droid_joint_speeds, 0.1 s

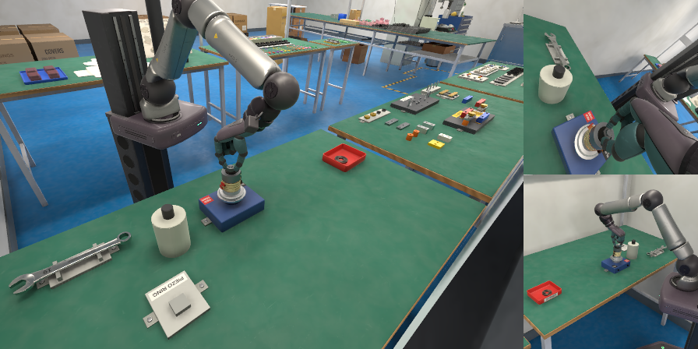R joints 12 42 -8 70 -11 102 153, 486 -193 155, 0 0 -100, -99 -15 0, 7, tips 16 31 124, 16 62 126, 7 45 63, -10 43 56, -22 41 51. Torso joints 612. Base. Camera 810 -679 542, -35 74 -58, 89 46 4

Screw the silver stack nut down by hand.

[-0.03, -0.07, 0.01, 0.11, -0.09, -0.08, -0.12, 0.87, -0.001, -0.025, 0.001, 0.000, 0.028, 0.003, 0.000, 0.000, 0.000, 0.000, 0.000, 0.000, 0.000, 0.000, 0.000, 0.000, 0.000, 0.000, 0.00]
